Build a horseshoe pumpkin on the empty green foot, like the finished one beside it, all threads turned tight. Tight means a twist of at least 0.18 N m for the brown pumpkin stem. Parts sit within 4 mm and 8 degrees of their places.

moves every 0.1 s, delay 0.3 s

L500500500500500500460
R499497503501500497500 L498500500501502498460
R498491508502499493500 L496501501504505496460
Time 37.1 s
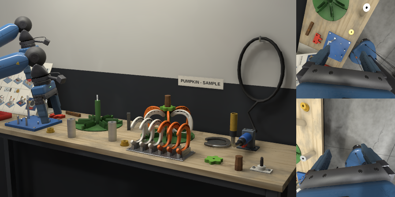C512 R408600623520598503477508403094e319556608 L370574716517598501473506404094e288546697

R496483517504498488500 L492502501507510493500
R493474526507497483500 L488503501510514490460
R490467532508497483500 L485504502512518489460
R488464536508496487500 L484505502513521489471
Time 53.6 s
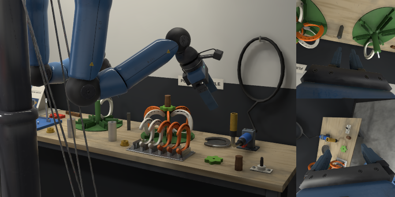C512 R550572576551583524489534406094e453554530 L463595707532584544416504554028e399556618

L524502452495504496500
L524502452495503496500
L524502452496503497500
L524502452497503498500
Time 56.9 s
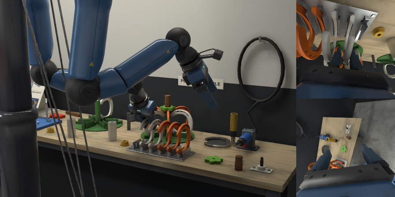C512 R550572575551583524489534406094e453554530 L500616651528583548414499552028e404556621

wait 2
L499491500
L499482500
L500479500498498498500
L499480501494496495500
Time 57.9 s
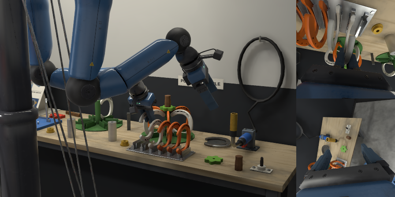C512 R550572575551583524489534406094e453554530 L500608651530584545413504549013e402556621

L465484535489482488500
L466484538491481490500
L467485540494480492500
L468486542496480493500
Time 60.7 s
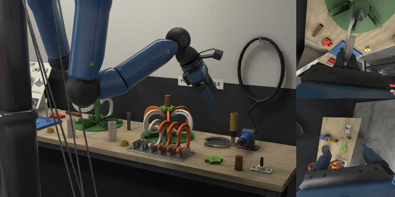C512 R550572576551583524489534406094e453554530 L411605738454588508496508400013e413548657

hold
hold
hold
L501506499
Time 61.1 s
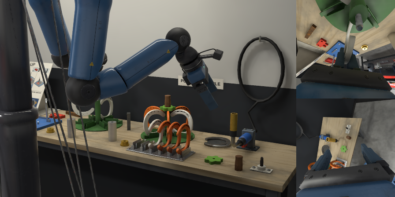C512 R550572576551583524489534406094e453554530 L411607737451587501498500400013e415545661

L502512499
L503515499499500500500
L503514499
L502511499
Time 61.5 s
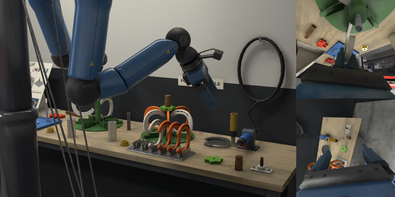C512 R550572576551583524489534406094e453554530 L411608737451587501498500400013e415545661

L502508499
L501504499
L501502499
hold
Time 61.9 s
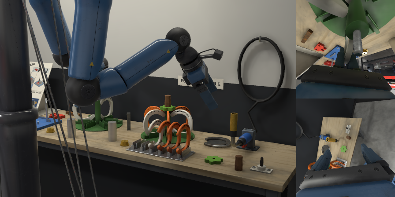C512 R550572576551583524489534406094e453554530 L412615737451587500498499400013e416544663

hold
hold
L500500500500500500500
hold
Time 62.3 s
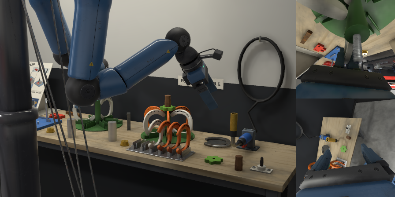C512 R550572575551583524489534406094e453554530 L412616736450587501498500400013e416544663

hold
L501500500
L500499500
hold
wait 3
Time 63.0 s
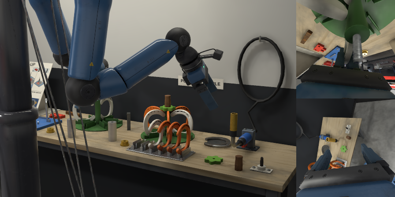C512 R550572575551583524489534406094e453554530 L412616736450587501498500400013e416544663

hold
hold
hold
L500499500500500500515
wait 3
L500500499
hold
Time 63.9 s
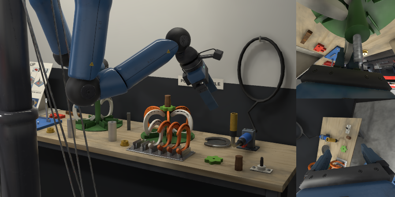C512 R550572576551583524489534406094e453554530 L412616737450587500498500400017e416544663

hold
hold
L505494499
L510487499
L512482499500500499500
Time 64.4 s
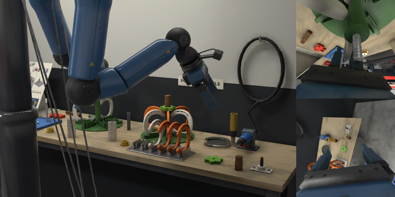C512 R550572575551583524489534406094e453554530 L412616736450587501498500400028e416544663

L513479500501501498500
L513480501505507494500
L513482500509513489500
L514482495511516486500
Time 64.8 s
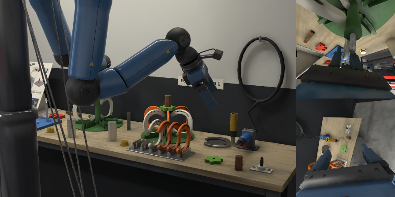C512 R550572576551583524489534406094e453554530 L415612736451587501498500400028e417544662

L516481491512518485500
L519482485513520485500
L523484480512521486500
L528487474511523487500
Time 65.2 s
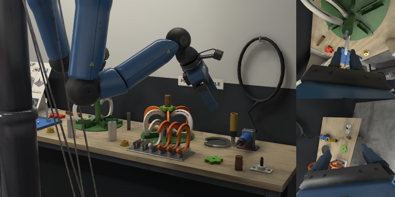C512 R550572576551583524489533406094e453554530 L422602736466592518483513402028e413550650

L532491469510524489500
L535495463508524491500
L537497460506524493500
L538499459504524496500
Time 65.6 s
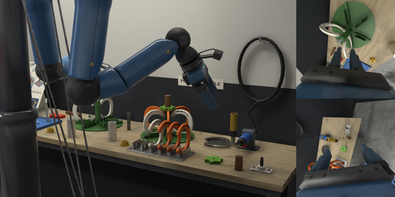C512 R550572575551583524489534406094e453554530 L432595727496591541458536417028e405555630

L538501458503523498500
L538502458502522499500
L538503458501522500500
L538503457501521501500
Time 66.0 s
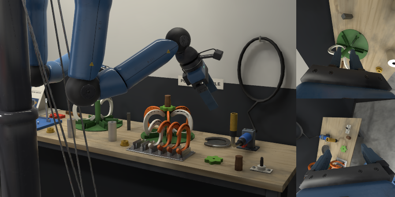C512 R550572575551583524489534406094e453554530 L448593710521586547436549441028e397555613

L537503458501521501500
L536504457501521502500
L536504457501521503500
L537504457500521504500
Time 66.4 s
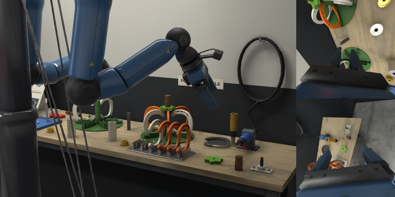C512 R550572575551583524489534406094e453554530 L465594691536584540420550466028e390554609

L537505457500521505500
L536505457499521507500
L535505457498521509500
L534506458498520512500
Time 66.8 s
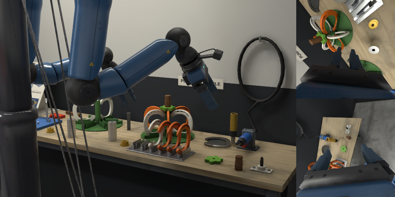C512 R550572575551583524489534406094e453554530 L481595672543585529412546495028e388555613

L532507459497520516500
L526508465496519519500
L519508472496517520500
L511507482496514519500
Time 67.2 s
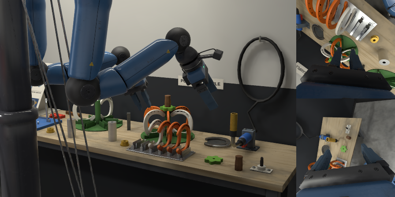C512 R550572575551583524489534406094e453554530 L496597653538591515409534523028e399556620

L504506491497510516500
L500504496498507511500
R499499500 L498502499498504507500
L498500500499502504500
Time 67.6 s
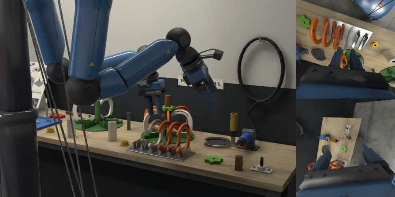C512 R550572575551583524489534406094e453554530 L505601640512599503411510545028e420554624

L500500500
hold
hold
hold
